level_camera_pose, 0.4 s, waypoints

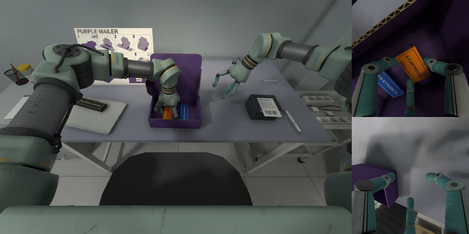R 231 442 496, -42 91 0, 78 37 -50, 74, tips 0 -45 147, 39 23 146, -39 22 147. L -30 520 417, 0 100 0, -100 0 4, 57, tips 0 39 147, 31 -18 146, -30 -18 146. Base. Head 0 53. Camera 1290, 0 80 60, 100 0 0
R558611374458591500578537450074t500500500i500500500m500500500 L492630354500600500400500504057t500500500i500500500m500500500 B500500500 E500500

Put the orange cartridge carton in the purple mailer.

R558610374458591500578537450073t500501500m501499500 L492630354500600500400500504042t500497500i499502500m501502500 B499499500
